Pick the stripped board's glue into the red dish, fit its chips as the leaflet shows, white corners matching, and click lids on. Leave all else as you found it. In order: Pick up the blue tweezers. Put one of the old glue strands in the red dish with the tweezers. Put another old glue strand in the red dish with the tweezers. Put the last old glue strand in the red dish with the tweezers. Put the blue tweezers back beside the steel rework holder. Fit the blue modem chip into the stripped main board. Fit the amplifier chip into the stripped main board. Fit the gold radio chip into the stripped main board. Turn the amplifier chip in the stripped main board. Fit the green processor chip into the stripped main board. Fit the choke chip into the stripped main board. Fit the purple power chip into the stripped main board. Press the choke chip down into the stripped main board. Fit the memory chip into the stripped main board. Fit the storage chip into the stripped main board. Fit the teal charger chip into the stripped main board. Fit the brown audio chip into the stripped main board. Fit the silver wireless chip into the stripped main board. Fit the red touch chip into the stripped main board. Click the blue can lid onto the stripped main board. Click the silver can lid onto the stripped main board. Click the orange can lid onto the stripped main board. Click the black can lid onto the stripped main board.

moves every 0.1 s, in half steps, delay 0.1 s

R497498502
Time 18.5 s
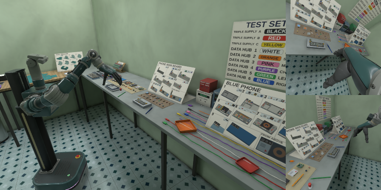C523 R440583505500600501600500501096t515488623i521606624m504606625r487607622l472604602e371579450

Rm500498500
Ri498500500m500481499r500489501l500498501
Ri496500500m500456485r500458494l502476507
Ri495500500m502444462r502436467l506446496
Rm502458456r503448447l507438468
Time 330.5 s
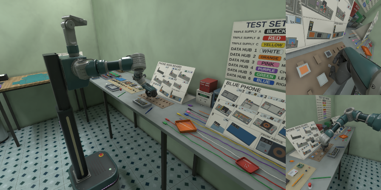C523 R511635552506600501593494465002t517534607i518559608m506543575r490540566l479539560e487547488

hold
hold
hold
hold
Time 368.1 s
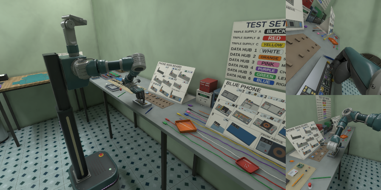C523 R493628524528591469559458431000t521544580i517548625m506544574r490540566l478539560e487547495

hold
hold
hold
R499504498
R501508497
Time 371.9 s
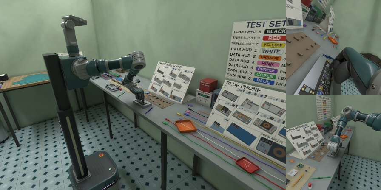C523 R492630523528591469558458430000t521544580i518548625m506544574r490540566l478539560e486545499

hold
R496502500
R494500499
Ri499500500
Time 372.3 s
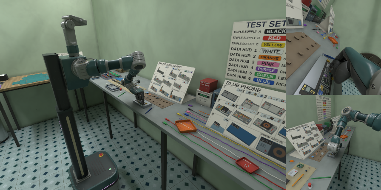C523 R492630523528591469558458430000t521544580i518548625m506544574r490540566l478539560e486545499

R496500498
R493500497
hold
R493500497
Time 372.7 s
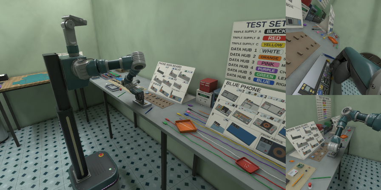C523 R491630523528591469558458430000t521544580i517548625m506544574r490540566l478539560e486545498

hold
hold
hold
R496498500
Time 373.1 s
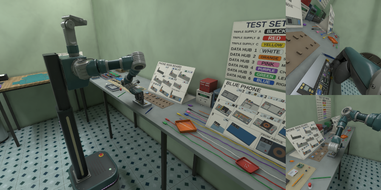C523 R491630523528591469558458430000t521544580i517548625m506544574r490540566l478539560e486546498

R498498501
R498496501
R499492503
R498490501
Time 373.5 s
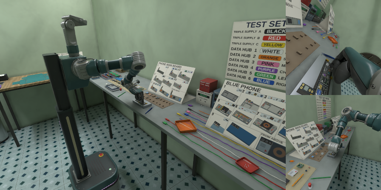C523 R491630523528591469558458430000t521544580i517548625m506544574r490540566l478539560e486545498

R500488500
R503488501
R503486501
R503490501
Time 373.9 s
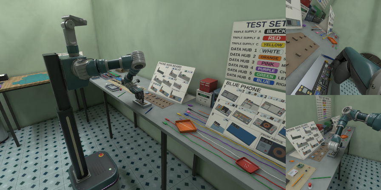C523 R492628523528591469558458430000t521544580i517548625m506544574r490540566l478539560e486544497

hold
hold
hold
R499492506504502502500
R502486515509504506500
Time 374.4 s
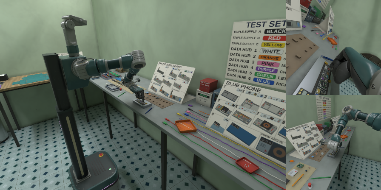C523 R492627523528591469558458430000t521544580i517548625m506544574r490540566l478539560e486543497

R511486533517508513500
R521492548525512517500
R525498560531514519500
R524500561531514519500
